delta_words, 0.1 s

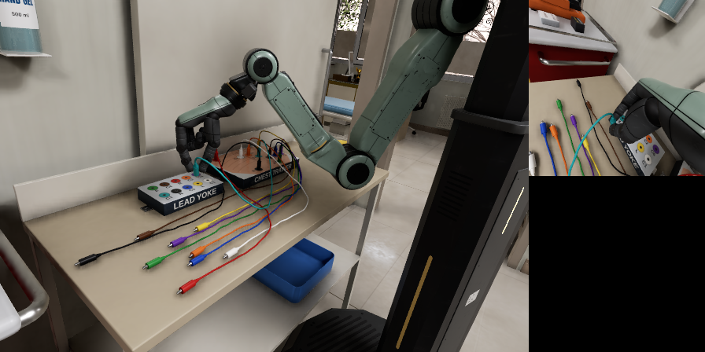R -131 276 668, -2 98 -17, -100 -1 4, 0, tips 16 42 148, 22 67 150, 8 54 76, -14 52 67. Base. Camera 424, 4 40 92, 100 -9 0

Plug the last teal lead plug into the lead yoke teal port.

R left 17 down 3 away 18 tipnear 6 cw 14 tipleft 1 open 1t503517496i502485495m500500500r500500500 B500500500
